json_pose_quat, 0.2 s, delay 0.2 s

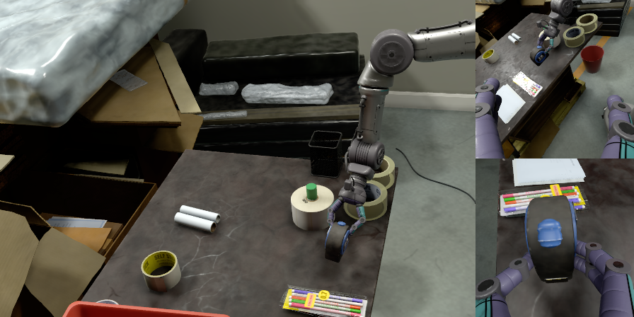R 408 -233 88, 67 42 -61, 60 -79 12, 26, tips 0 -20 95, 8 17 97, -8 17 96. L 315 105 295, 9 -87 -48, -93 11 -36, 83, tips 0 50 96, 8 -49 97, -8 -49 97. Camera 891 536 925, -28 -77 -57, -90 42 -14
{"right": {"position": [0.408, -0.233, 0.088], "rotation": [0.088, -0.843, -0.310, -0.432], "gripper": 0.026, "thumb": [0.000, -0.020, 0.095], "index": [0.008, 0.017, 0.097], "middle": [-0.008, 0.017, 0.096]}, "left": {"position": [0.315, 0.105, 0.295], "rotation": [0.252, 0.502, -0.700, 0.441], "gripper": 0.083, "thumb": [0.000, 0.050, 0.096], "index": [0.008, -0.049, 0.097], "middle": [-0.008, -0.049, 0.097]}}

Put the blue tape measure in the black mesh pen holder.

{"right": {"position": [0.376, -0.293, 0.133], "rotation": [-0.056, -0.801, -0.462, -0.377], "gripper": 0.011, "thumb": [0.000, 0.011, 0.077], "index": [0.008, -0.010, 0.083], "middle": [-0.008, -0.010, 0.083]}, "left": {"position": [0.314, 0.105, 0.295]}}
